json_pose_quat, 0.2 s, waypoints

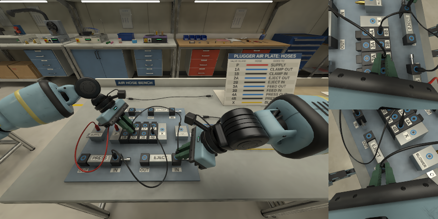R 396 -57 71, 16 56 -82, 96 -27 0, 12. L 507 132 72, -16 -56 -81, -96 28 -1, 12. Base. Head -1 41. Camera 211 -2 429, 76 -1 -65, -1 -100 0
{"right": {"position": [0.396, -0.057, 0.071], "rotation": [0.182, -0.760, -0.575, -0.243], "gripper": 0.012}, "left": {"position": [0.507, 0.132, 0.072], "rotation": [0.242, 0.570, -0.762, 0.186], "gripper": 0.012}, "base": [0.000, 0.000, 0.000], "head": [-0.014, 0.711]}

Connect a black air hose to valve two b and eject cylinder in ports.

{"right": {"position": [0.396, -0.057, 0.067], "rotation": [0.183, -0.759, -0.578, -0.238], "gripper": 0.000}, "left": {"position": [0.508, 0.132, 0.069], "rotation": [0.241, 0.571, -0.763, 0.183], "gripper": 0.000}, "base": [0.001, 0.000, 0.000], "head": [-0.014, 0.707]}
